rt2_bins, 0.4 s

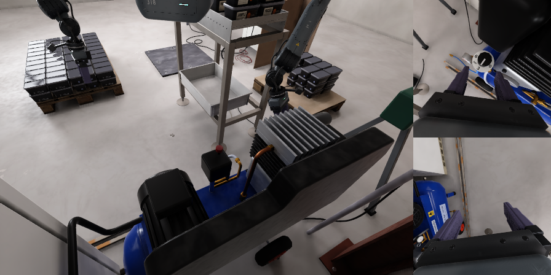R 246 -389 865, 18 0 -98, -70 -70 -13, 94. L 239 552 753, 23 42 -88, 88 -48 0, 58. Base. Camera 992 298 1367, -68 -9 -73, -16 99 3

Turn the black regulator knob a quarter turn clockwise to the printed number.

0 128 128 128 128 128 128 0 143 149 99 128 128 126 98 128 128 128
